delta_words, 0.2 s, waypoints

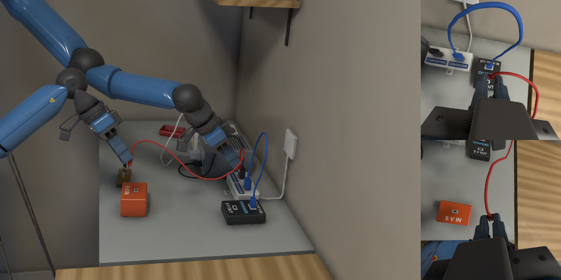R -176 576 1202, 58 81 -4, 36 -31 -88, 11. L 105 602 1272, 60 79 12, 19 0 -98, 15. Base. Camera 782, 3 39 92, 100 -7 0

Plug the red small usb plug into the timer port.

R right 1 down 27 close 11 L down 27 close 15 B500500500
